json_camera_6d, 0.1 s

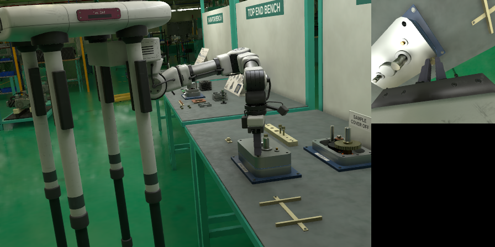R 229 86 1227, 9 97 23, -24 25 -94, 12. Base. Camera 1309, -9 -97 -23
{"arm": {"position": [0.229, 0.086, 1.227], "rotation": [0.967, -0.024, -0.255, -0.241, 0.248, -0.938], "gripper": 0.012}, "base": [0.000, 0.000, 0.000]}

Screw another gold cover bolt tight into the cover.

{"arm": {"position": [0.229, 0.086, 1.227], "rotation": [0.723, 0.101, -0.684, -0.686, 0.228, -0.691], "gripper": 0.000}, "base": [0.000, 0.000, 0.000]}
